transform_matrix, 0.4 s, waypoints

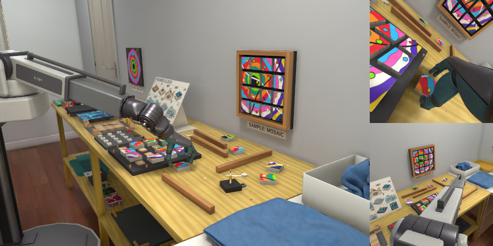R 672 -399 830, 0 1 -100, 97 23 0, 64, tips 15 8 122, 24 86 123, 7 87 123, -9 32 79, -18 32 70. Base. Camera 448 -1498 1289, 21 94 -26, 97 -23 -4
matrix: -0.230 0.973 -0.002 0.672 0.973 0.230 0.006 -0.399 0.007 -0.001 -1.000 0.830; gripper: 0.064; thumb: 0.015 0.008 0.122; index: 0.024 0.086 0.123; middle: 0.007 0.087 0.123; ring: -0.009 0.032 0.079; little: -0.018 0.032 0.070
base: 0.000 0.000 0.000

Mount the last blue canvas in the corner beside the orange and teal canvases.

matrix: -0.230 0.973 -0.002 0.672 0.973 0.230 0.005 -0.399 0.006 -0.001 -1.000 0.820; gripper: 0.058; thumb: 0.015 0.012 0.122; index: 0.024 0.090 0.123; middle: 0.007 0.079 0.123; ring: -0.009 0.031 0.078
